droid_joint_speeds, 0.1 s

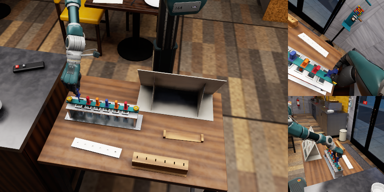R joints 89 113 -121 108 -129 26 -140, 316 -544 190, 0 -1 -100, 93 -36 1, 4, tips 15 33 124, 16 59 125, 7 45 63, -10 42 56, -22 42 51. Torso joints 882. Base. Camera 1171 -408 1099, -64 14 -75, 18 98 4

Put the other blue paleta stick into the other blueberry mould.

[0.13, -0.01, -0.12, -0.01, -0.07, 0.02, 0.03, 1.00, 0.000, 0.000, 0.000, 0.000, 0.000, 0.000, 0.000, 0.000, 0.000, 0.000, 0.000, 0.000, 0.000, 0.000, 0.000, 0.001, 0.000, 0.000, 0.00]
